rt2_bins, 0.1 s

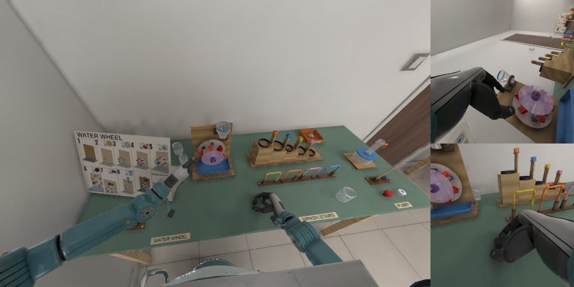R 362 -220 796, 36 61 -70, 86 -52 0, 21, tips 15 20 124, 15 70 126, 7 44 75. L 479 50 959, 80 -44 -40, -8 59 -81, 24, tips 16 -19 125, 15 -74 125, 6 -44 74. Base. Head -6 46. Camera 123 -8 1446, 69 -7 -72, -10 -99 0

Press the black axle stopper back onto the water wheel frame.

0 128 128 128 128 128 128 215 128 129 128 128 127 128 128 128 128 128 128 128 128 128 128 191 128 128 128 128 128 128 128 128 128 128 128 128 128 128
